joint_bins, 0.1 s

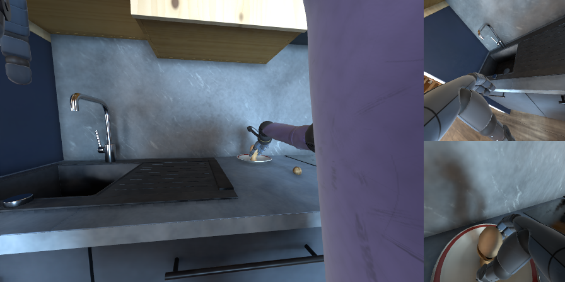R joints 55 59 -7 38 23 -53 74, 514 -835 43, 53 -7 -84, -13 -99 0, 65, tips 16 0 106, 26 80 107, 7 80 107. L joints 109 -1 -68 104 68 -116 95, 410 -60 249, -1 0 -100, -100 0 1, 83, tips 17 11 104, 26 -92 107, 7 -92 107. Torso joints 308. Head -52 6. Camera 218 -74 192, 62 -78 -10, -78 -62 0

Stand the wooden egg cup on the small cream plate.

120 134 133 144 132 116 131 202 128 128 128 128 128 128 128 128 128 128 128 128 128 128 128 128 255 128 128 128 128 128 128 128 128 128 128 128 128
